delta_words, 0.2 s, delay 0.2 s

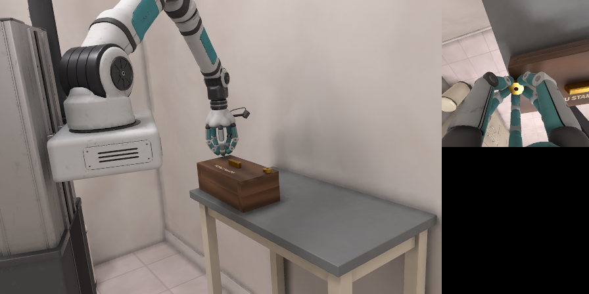R -21 340 1346, 0 100 -1, -59 0 -81, 21, tips 0 -18 146, 19 -6 146, 12 16 146, -10 15 147, -16 -5 147. Base. Camera 463, -2 24 97, 100 8 0

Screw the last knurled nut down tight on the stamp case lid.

R down 5 near 1 tipaway 0 close 15t501512494i482506489m491483489r508483490l516507490 B500500500
